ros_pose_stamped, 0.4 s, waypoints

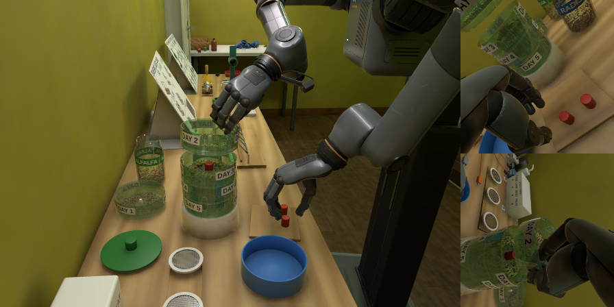R 448 308 1017, 51 -4 -86, 36 92 17, 0, tips 17 39 123, 24 52 124, 6 51 123, -13 54 121. L 310 390 870, 6 6 -100, -100 2 -5, 29, tips 17 -24 124, 26 -69 125, 6 -70 125, -15 -70 121. Base. Camera 384 983 1273, 8 -90 -43, -100 -9 1
right_pose: {position: {x: 0.4482, y: 0.3084, z: 1.0172}, orientation: {x: 0.200, y: 0.942, z: 0.033, w: 0.266}}
right_gripper: {position: 0.0000}
right_thumb: {thumb_x: 0.0167, thumb_y: 0.0389, thumb_z: 0.1226}
right_index: {index_x: 0.0239, index_y: 0.0515, index_z: 0.1244}
right_middle: {middle_x: 0.0056, middle_y: 0.0509, middle_z: 0.1233}
right_ring: {ring_x: -0.0132, ring_y: 0.0537, ring_z: 0.1206}
left_pose: {position: {x: 0.3102, y: 0.3899, z: 0.8698}, orientation: {x: -0.701, y: 0.712, z: 0.002, w: 0.041}}
left_gripper: {position: 0.0288}
left_thumb: {thumb_x: 0.0167, thumb_y: -0.0242, thumb_z: 0.1236}
left_index: {index_x: 0.0256, index_y: -0.0694, index_z: 0.1248}
left_middle: {middle_x: 0.0056, middle_y: -0.0697, middle_z: 0.1247}
left_ring: {ring_x: -0.0146, ring_y: -0.0696, ring_z: 0.1209}
base: {forward: 0.0000, left: 0.0000, turn_left: 0.000}

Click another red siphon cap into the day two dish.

right_pose: {position: {x: 0.4498, y: 0.3118, z: 0.9979}, orientation: {x: 0.198, y: 0.944, z: 0.024, w: 0.264}}
right_gripper: {position: 0.0006}
right_thumb: {thumb_x: 0.0219, thumb_y: 0.0750, thumb_z: 0.1027}
right_index: {index_x: 0.0219, index_y: 0.0271, index_z: 0.1109}
right_middle: {middle_x: 0.0056, middle_y: 0.0449, middle_z: 0.1203}
right_ring: {ring_x: -0.0132, ring_y: 0.0466, ring_z: 0.1175}
left_pose: {position: {x: 0.3109, y: 0.3665, z: 0.8409}, orientation: {x: -0.701, y: 0.712, z: 0.002, w: 0.040}}
left_gripper: {position: 0.0286}
left_thumb: {thumb_x: 0.0169, thumb_y: -0.0242, thumb_z: 0.1234}
left_index: {index_x: 0.0256, index_y: -0.0693, index_z: 0.1247}
left_middle: {middle_x: 0.0056, middle_y: -0.0689, middle_z: 0.1247}
left_ring: {ring_x: -0.0147, ring_y: -0.0692, ring_z: 0.1209}
